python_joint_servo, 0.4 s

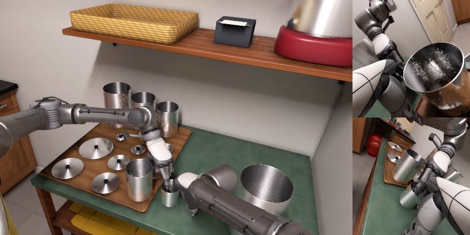R joints 78 42 -90 110 79 -30 -1, 563 46 54, 1 8 -100, 7 99 8, 57, tips 10 1 134, 16 102 136, 7 47 80, -11 43 71. L joints 46 57 -46 108 100 -66 -46, 573 180 55, 0 -7 -100, 7 99 -7, 58, tips 10 0 134, 16 -101 135, 7 -47 80, -11 -44 71. Torso joints 749. Base. Camera 153 -344 733, 58 62 -52, 75 -66 5
right.servo_j([1.363, 0.732, -1.577, 1.924, 1.385, -0.526, -0.011])
right.gripper.move(0.057)
right.move_thumb(0.010, 0.001, 0.134)
right.move_index(0.016, 0.102, 0.136)
right.move_middle(0.007, 0.047, 0.080)
right.move_ring(-0.011, 0.043, 0.071)
left.servo_j([0.795, 0.989, -0.801, 1.889, 1.745, -1.146, -0.803])
left.gripper.move(0.058)
left.move_thumb(0.010, 0.000, 0.134)
left.move_index(0.016, -0.101, 0.135)
left.move_middle(0.007, -0.047, 0.080)
left.move_ring(-0.011, -0.044, 0.071)
torso.move(0.749)
base.move(0.000, 0.000, 0.000)

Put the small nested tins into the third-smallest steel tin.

right.servo_j([1.364, 0.720, -1.576, 1.914, 1.382, -0.532, -0.003])
right.gripper.move(0.053)
right.move_thumb(0.010, 0.000, 0.134)
right.move_index(0.017, 0.093, 0.136)
right.move_ring(-0.011, 0.043, 0.072)
left.servo_j([0.798, 0.981, -0.806, 1.892, 1.732, -1.143, -0.791])
left.gripper.move(0.053)
left.move_thumb(0.011, 0.000, 0.134)
left.move_index(0.016, -0.092, 0.137)
